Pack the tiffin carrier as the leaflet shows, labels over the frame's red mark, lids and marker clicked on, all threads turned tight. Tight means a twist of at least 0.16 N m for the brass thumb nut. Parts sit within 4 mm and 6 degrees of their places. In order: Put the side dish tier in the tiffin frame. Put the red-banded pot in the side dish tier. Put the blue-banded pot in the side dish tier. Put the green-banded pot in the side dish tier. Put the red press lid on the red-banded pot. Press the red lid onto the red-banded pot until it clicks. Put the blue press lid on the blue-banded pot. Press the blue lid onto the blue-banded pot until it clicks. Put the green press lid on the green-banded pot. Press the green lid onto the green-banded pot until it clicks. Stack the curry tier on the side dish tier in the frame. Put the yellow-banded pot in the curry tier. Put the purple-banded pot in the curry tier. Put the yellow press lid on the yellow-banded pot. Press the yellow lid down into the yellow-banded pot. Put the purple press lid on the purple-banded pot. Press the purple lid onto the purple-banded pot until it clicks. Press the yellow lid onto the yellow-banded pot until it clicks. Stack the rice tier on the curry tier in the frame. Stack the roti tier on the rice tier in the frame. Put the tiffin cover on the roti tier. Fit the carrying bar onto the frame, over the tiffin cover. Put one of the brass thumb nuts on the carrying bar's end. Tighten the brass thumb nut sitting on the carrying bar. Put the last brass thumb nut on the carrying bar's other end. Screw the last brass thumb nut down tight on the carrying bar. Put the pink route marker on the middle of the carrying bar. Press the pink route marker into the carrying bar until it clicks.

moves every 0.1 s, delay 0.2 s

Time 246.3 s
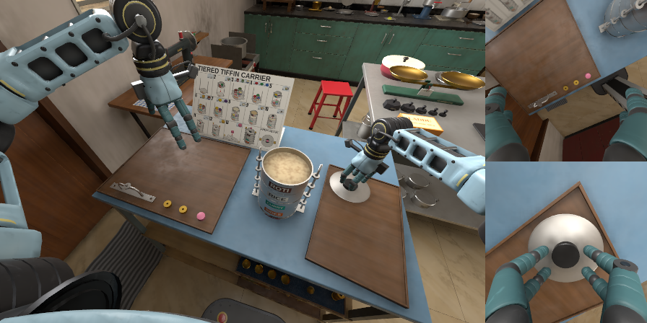C548 R597632348500600499587500550049t519468631i519533631m481532631r481468631e598559273 L457570345500600500563500422112t519586619i519414619m481414619r481587619e398539301 E516548

hold
hold
hold
hold
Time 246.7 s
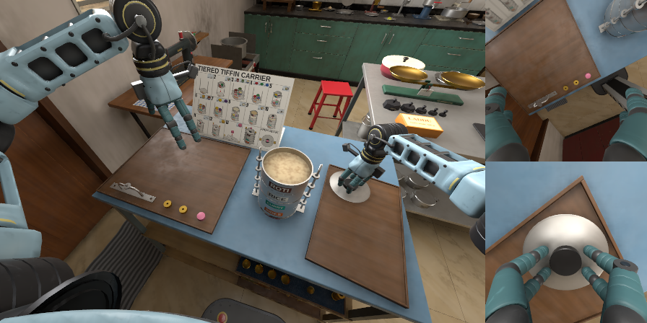C548 R597636348500600500587500550048t519468631i519532631m481532631r481468631e597561273 L457570345500600500563500422112t519586619i519414619m481414619r481587619e398539301 E516548

Ri500499500
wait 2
Rt500505500i500495500m500495500r500505500
hold
R499500498t500505500i500495500m500495500
Rt500505500i500495500m500495500r500505500
Rt500505500i500495500m500495500r500505500
Rt500505500i500495500m500495500
Rt500505500i500495500m500499500r500499500
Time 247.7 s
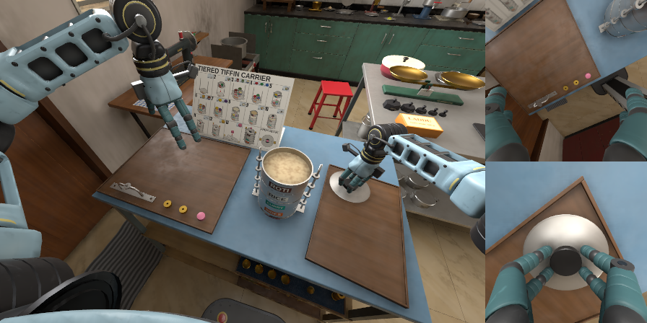C548 R597636348500600500587500550038t519474631i519528631m481527631r481473631e598561273 L457570345500600500563500422112t519586619i519414619m481414619r481587619e398539301 E516548

Rt500499500i500495500r500499500
Rt500504499i500494498m500493498r500507498
Rt500511497i500484495m500482495r500517495
Rt500517494i500476490m500474490r500526491
Rt500517494i500475490m500473490r500526491
Rr500525490
hold
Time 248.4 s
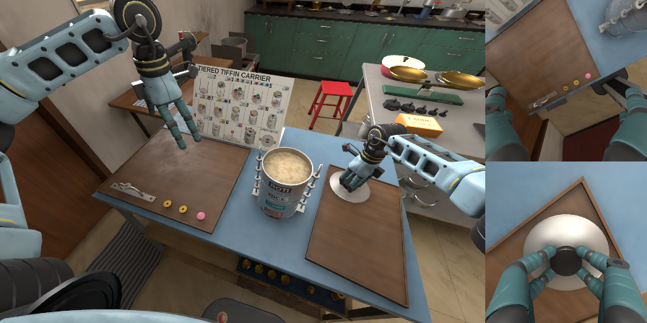C548 R597636348500600500587500550026t519480630i519521630m481523631r481477631e598561273 L457570345500600500563500422112t519586619i519414619m481414619r481587619e398539301 E516548

hold
R500494499
R500487499
R498471498
R493457497
R482445495
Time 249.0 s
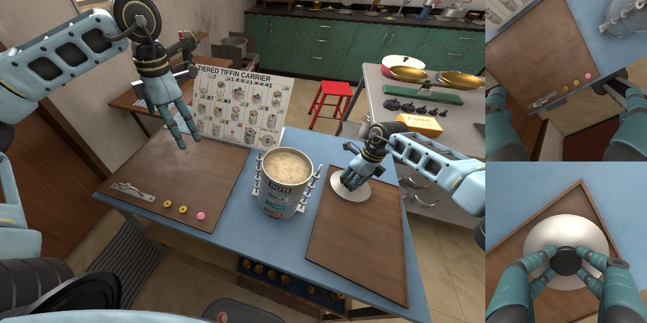C548 R597634348500600500587500550025t520480630i519521631m481523631r481477631e598560273 L457570345500600500563500422112t519586619i519414619m481414619r481587619e398539301 E516548

R471438492
R462435490499499500500e502468499
R459435490e498468499
R458435490
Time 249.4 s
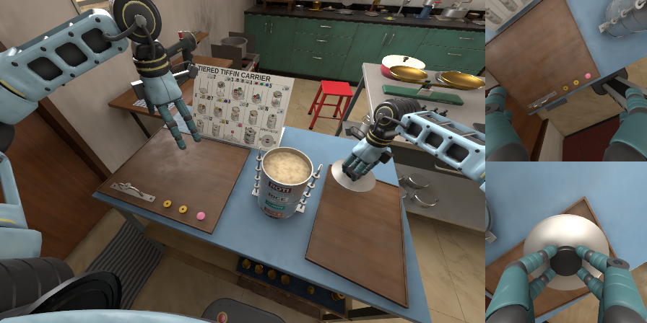C548 R590615346500600501587499550025t520480630i519521630m481523631r481477631e602552271 L457570345500600500563500422112t519586619i519414619m481414619r481587619e398539301 E516548

R458435490
R456436490
R453440489499499500500
R446448488
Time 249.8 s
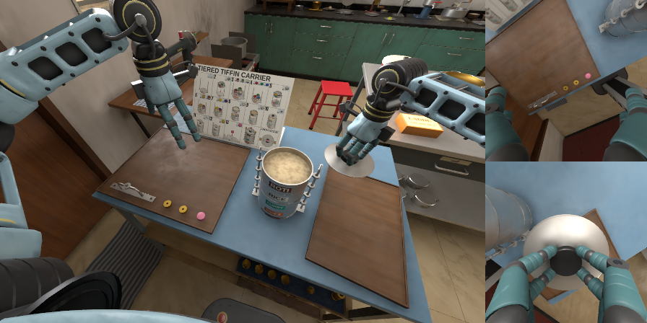C548 R576592343500600500586499551025t520480630i519521630m481523631r481477631e601541270 L457570345500600500563500422112t519586619i519414619m481414619r481587619e398539301 E516548

R439457486
R432470485500499501500
R430481484
R433490484
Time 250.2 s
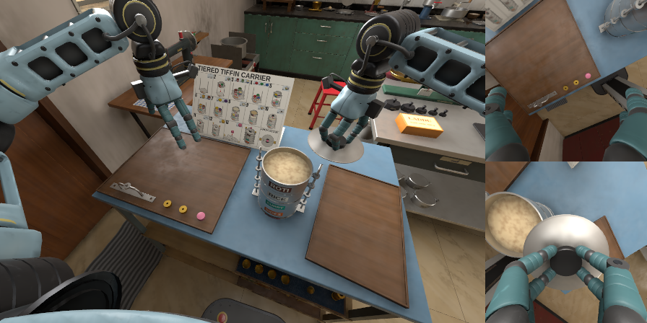C548 R559576340501600500586499551025t520480630i519521630m481523631r481477631e595532273 L457570345500600500563500422112t519586619i519414619m481414619r481587619e398539301 E516548

R441497486e471493512
R459507489
R476515493500499500500
R490513496
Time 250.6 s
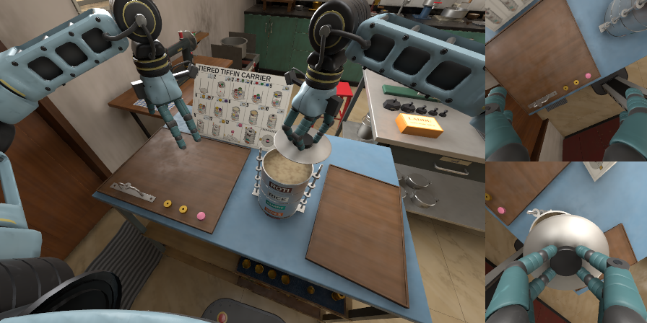C548 R534572335500600500586499552025t520480630i519521630m481523631r481477631e585529278 L457570345500600500563500422112t519586619i519414619m481414619r481587619e399539301 E516548

hold
R500502498500500501500
R501500498t499514495i501476490m501474489r501525490
hold
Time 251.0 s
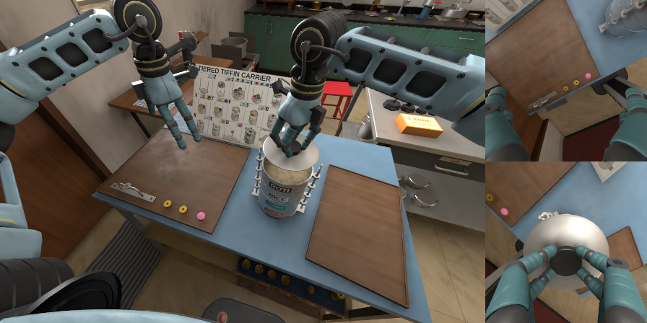C548 R529576334501600500585499552025t520480630i519521630m481523631r481477631e582530279 L457570345500600500563500422112t519586619i519414619m481414619r481587619e398539301 E516548

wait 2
Ri501476490m501474489r501525490
Ri501476490m501474489r501525490
R502499499i501476490m501474489r501525490
Ri501476490m501474489r501525490
Ri501476490m501474489r501525490
Ri501476490m501474489r501525490
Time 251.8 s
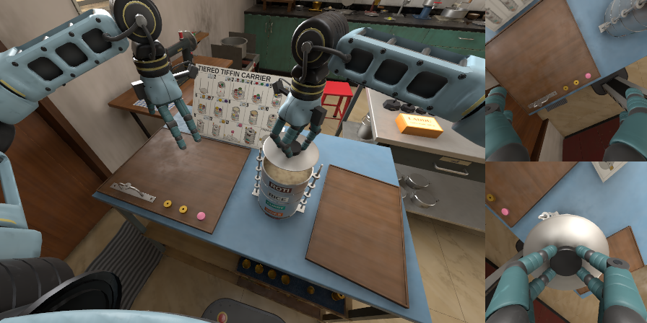C548 R530576334500600500585500552025t519480630i519521630m481523631r481477631e583530279 L457570345500600500563500422112t519586619i519414619m481414619r481587619e398539301 E516548

Ri501476490m501474489r501525490
Ri501476490m501474489r501525490
R500504498i502476490m502474489r502525490
R501513498i502476490m502474489r502525490
R501522498i502476490m502474489r502525490
R502527499i502477490m502474489r502525490
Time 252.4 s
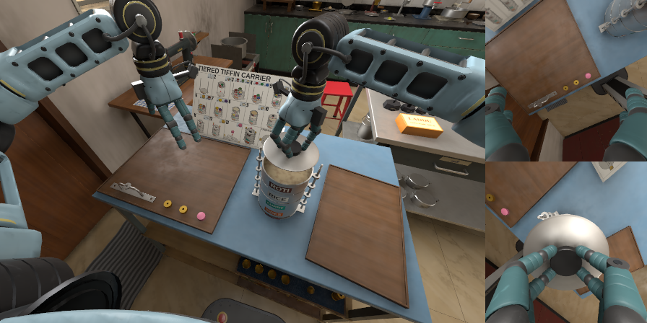C548 R530577334500600500585500552025t519480630i519521630m481523631r481477631e583530279 L457570345500600500563500422112t519586619i519414619m481414619r481587619e398539301 E516548

R502525499i502477490m502474489r502525490
R502520498i502477490m502474489r502525490
R501515498i502477491m502474490r502525490
R501511499i502477491m502474490r502525490
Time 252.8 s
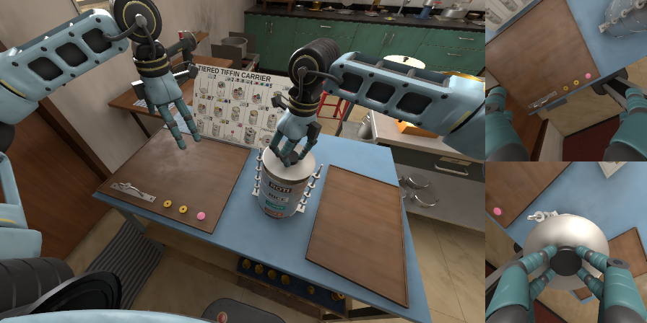C548 R530586334500600500585500552025t519480630i519521630m481523631r481477631e584534280 L457570345500600500563500422112t519586619i519414619m481414619r481587619e398539301 E516548

R501508499i502477491m502474490r502525490
Ri502477491m502474490r502525490
Ri502477491m502474490r502525490
Ri502477491m502474490r502525490
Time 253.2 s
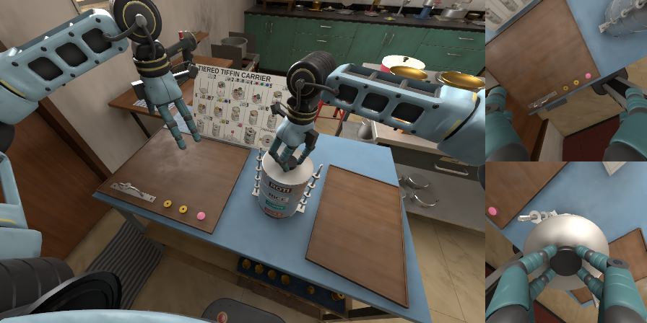C548 R530590334500600500585500552025t519480630i519521630m481523631r481477631e585536280 L457570345500600500563500422112t519586619i519414619m481414619r481587619e398539301 E516548

Ri502477491m502474490r502525490
Ri502477491m502474490r502525490
Rt499507498i501488496m501487496r501513496
R500499498t500501500i500501500m500501500r500501500
Rt500498500i500502500m500502500r500498500
Rt500496500i500504500m500504500r500496500
R501499499t500490500i500508500m500508500r500491500
Rt499489500i500509500m500509500r500490500
Rt499493500m500505500r500495500
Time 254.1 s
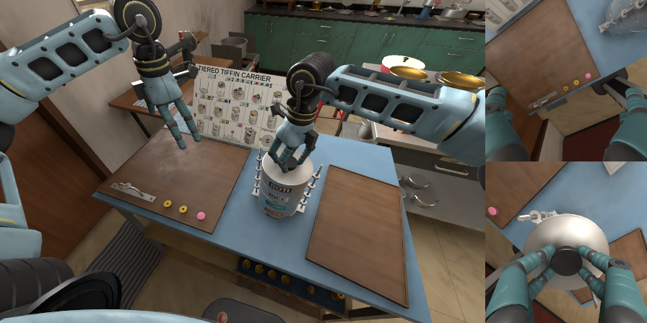C548 R530590334500600500585500552033t520476631i519525631m481527631r481474631e585536280 L457570345500600500563500422112t519586619i519414619m481414619r481587619e398539301 E516548

Ri500503500m500501500r500499500
Li500501501m500500501r500499501
Lt500495504i500505504m500505504r500494504
Lt500487509i500513509m500513509r500487509
Lt500483511i500517511m500518511r500483511
